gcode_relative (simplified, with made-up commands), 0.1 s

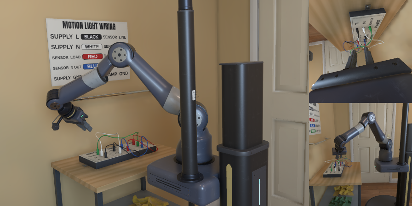R 523 216 206, 20 -70 -69, 97 26 1, 25. Base. Camera -751 886 516, 75 -64 -15, -65 -76 -4

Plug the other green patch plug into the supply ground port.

G91 G1 X-0.4 Y0.1 Z0.2
